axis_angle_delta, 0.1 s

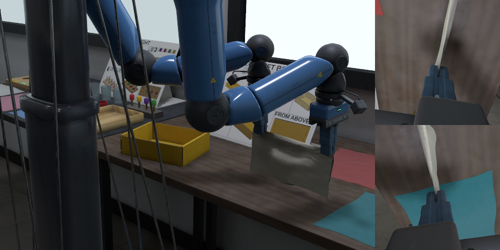R 390 -368 147, 8 -1 -100, 99 -11 8, 2. L 415 -152 147, 8 -2 -100, -99 11 -8, 2. Base. Camera -687 -894 553, 70 65 -29, 68 -73 1

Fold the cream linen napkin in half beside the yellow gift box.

right position: -1.0 0.9 0.0; rotation: -0.03 0.03 -1.00 6.3; gripper: 0.0
left position: 1.3 0.5 -0.1; rotation: 0.01 -0.01 -1.00 6.5; gripper: 0.0
base: 0.0 0.0 0.0
